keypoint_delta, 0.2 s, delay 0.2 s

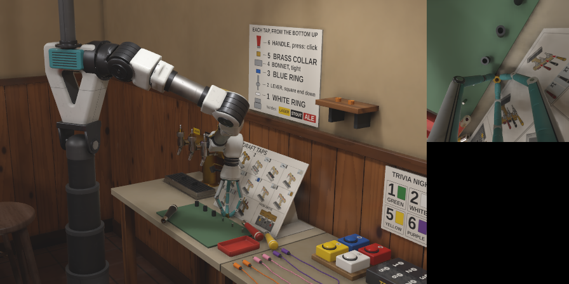R 54 864 2171, -7 100 -5, 84 9 53, 14, tips 0 -15 200, 10 5 199, -12 7 200. Base. Camera 882, 0 25 97, 100 0 0

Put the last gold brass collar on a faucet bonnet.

R497457517514501505489498492t500505498i495497498m505497498 B500500500
